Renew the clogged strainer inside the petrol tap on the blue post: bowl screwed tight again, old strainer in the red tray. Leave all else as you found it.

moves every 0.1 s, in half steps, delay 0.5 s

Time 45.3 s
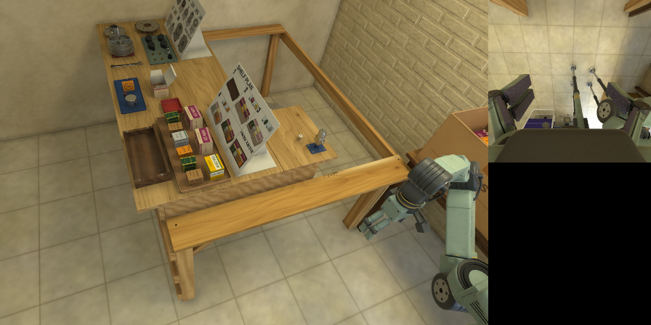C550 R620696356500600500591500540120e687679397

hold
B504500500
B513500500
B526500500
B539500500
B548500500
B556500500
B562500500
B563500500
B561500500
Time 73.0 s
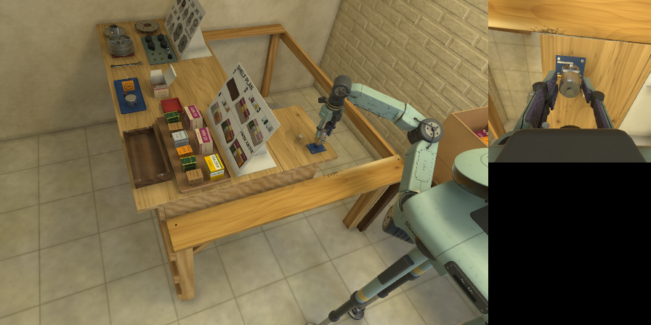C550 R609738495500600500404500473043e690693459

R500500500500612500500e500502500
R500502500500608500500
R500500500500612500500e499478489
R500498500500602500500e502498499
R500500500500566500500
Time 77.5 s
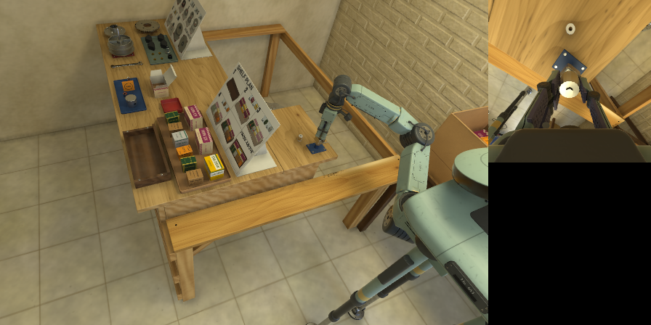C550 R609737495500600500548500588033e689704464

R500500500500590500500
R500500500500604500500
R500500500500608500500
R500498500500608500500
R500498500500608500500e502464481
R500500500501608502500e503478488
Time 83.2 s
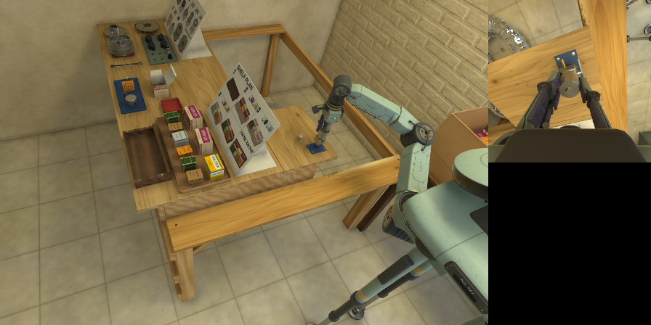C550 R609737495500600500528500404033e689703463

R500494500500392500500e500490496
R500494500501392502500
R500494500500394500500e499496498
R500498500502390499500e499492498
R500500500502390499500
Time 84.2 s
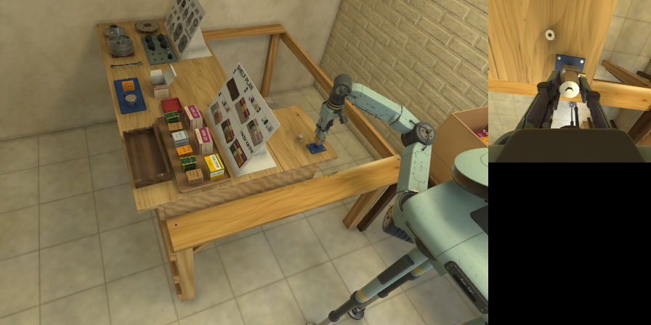C550 R609736495500600501573500569033e689703463

R500470500499504498500
R499442503499508498500
R498438510500514500500
R498450523500516500500
R494474552500518500500
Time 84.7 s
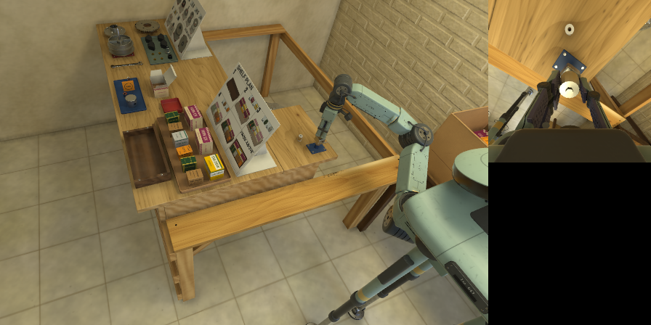C550 R609736495500600500551500586033e688705464

R490498576502520499500
R489518589502522499500
R490534587503522501500
R491560566503522501500
R494584543502522499500
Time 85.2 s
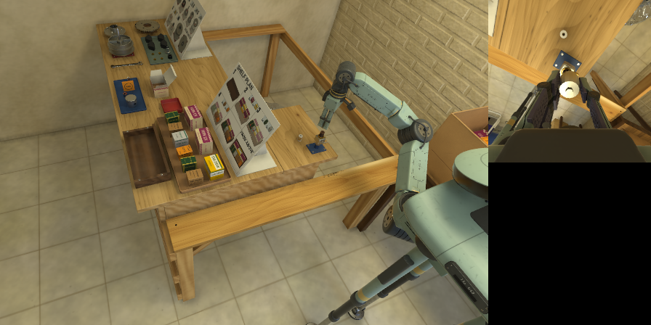C550 R608723501500600499561501579033e681698463

R499596521502520499500
R501594506503518501500
R500570500503512501500
R500544500500508500500
R500522500
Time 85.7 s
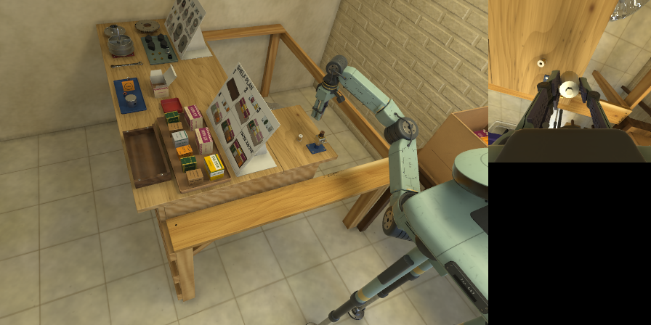C550 R605736520501600499576500565033e672704467

hold
hold
hold
R499512498
R499524498
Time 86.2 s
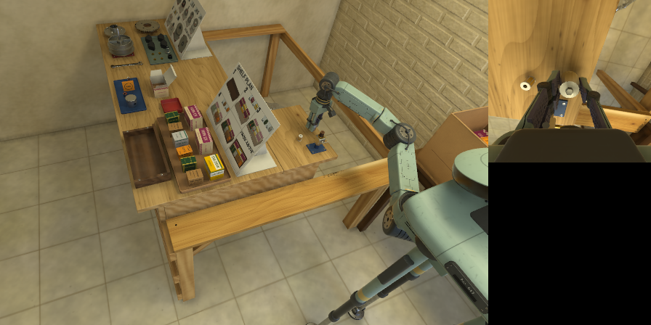C550 R605752521501600500583499556033e676712469

R500526500
R500520500
R500512500
hold
hold
R500500500500500500513
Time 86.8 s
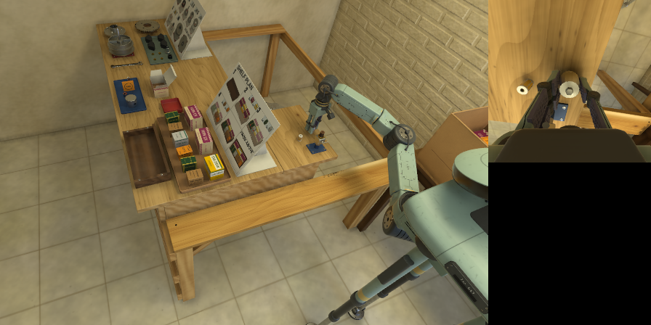C550 R605756520501600500582500557033e677714469

hold
hold
hold
R500494500
R500470500500504500500
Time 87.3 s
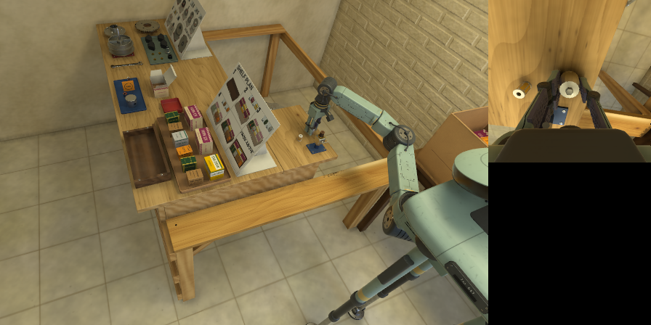C550 R605758520501600500582500557034e677714469

R500438500501510502500
R501412497501514502500
R501402493500518500496
R501404479500520500500
R505412460500522500500
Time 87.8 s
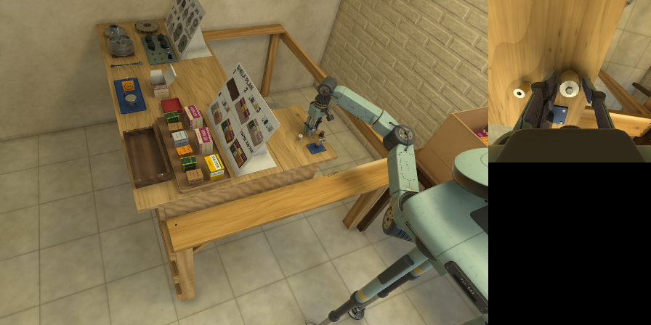C550 R605755520501600500583500556046e677713469

R510440433500522500500
R512466414500522500492
R512490413499520498500e552482480
R510508424497518499500
R505534451498516501500
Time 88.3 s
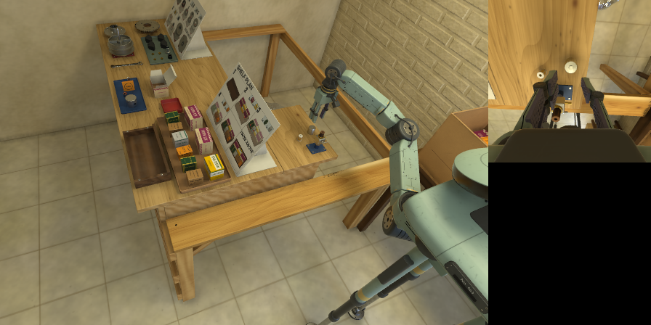C550 R606730516500600500591500540042e675700465

R503554474498516501500
R500554491496512500500
R499542498497508499500
R500522500
R502508499
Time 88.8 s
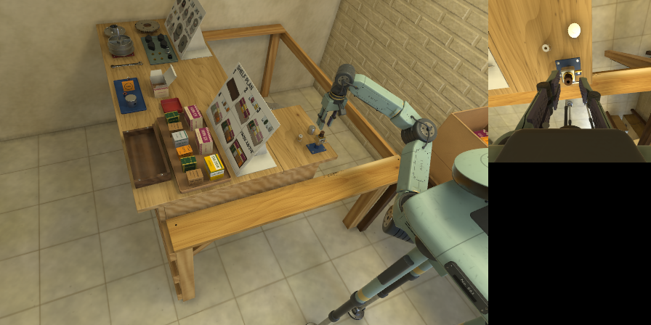C550 R609729496500600502597500523034e687697461

hold
R500500500500500500480
hold
hold
hold
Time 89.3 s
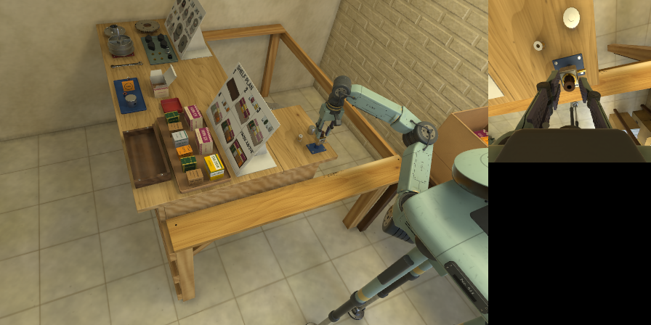C550 R609738495500600500599500517034e689701462

hold
hold
hold
hold
R500474500
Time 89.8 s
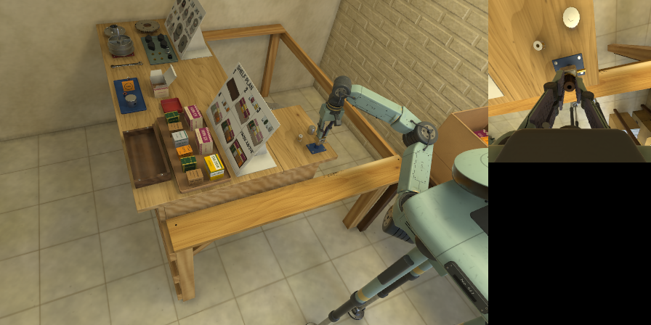C550 R609738495500600500599500517017e689701462

R503448496
R514446482500506500500
R525460464500510500500
R541472443500516500500
R552478427498520501500
R557482420498522501500
R557484420497522499500e566482453
